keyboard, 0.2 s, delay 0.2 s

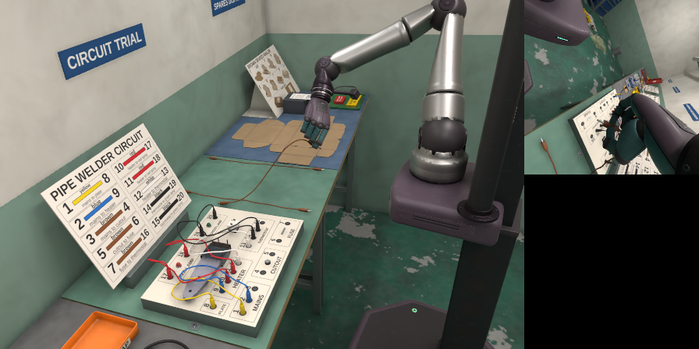R 108 553 1105, -39 92 -6, 5 -4 -100, 0, tips 18 35 106, 19 55 108, 7 44 63, -10 43 56, -22 42 51. Base. Camera 1591, -3 50 87, 100 7 0

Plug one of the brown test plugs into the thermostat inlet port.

> a3 r21 w1 q2 j4
